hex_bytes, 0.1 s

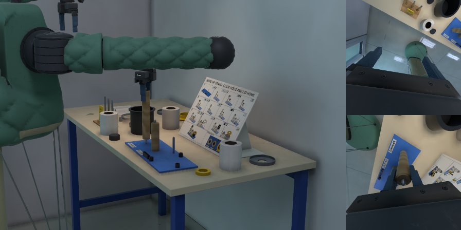R -115 481 2235, 0 100 0, 42 0 91, 33. L -484 212 2505, 0 100 0, 63 0 -78, 110. Base. Camera 697, 0 24 97, 100 0 0

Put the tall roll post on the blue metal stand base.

80B808811800800800FFF800800800800800800000800800800
